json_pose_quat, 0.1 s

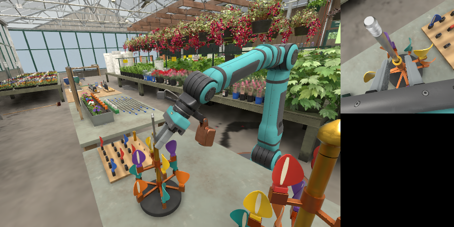R 740 -289 242, 50 -43 -75, -64 -76 0, 30. Base. Camera 1072 18 509, -75 -56 -35, -58 81 -5
{"arm": {"position": [0.740, -0.289, 0.242], "rotation": [0.122, 0.880, -0.320, 0.330], "gripper": 0.030}, "base": [0.000, 0.000, 0.000]}

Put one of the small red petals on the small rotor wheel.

{"arm": {"position": [0.723, -0.275, 0.267]}}
